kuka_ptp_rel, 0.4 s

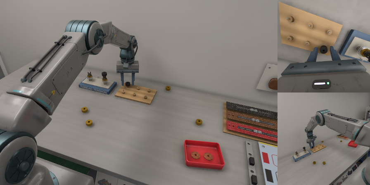R joints -3 68 -5 51 5 62 -24, 750 10 857, -1 -1 -100, -38 92 0, 42. Torso joints 558. Base. Camera -73 -326 1435, 77 26 -58, 33 -94 3

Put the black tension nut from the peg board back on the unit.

PTP_REL {A1 -0.01, A2 -0.44, A3 0.00, A4 0.09, A5 -0.04, A6 0.37, A7 0.01}
GRIP(19.0)
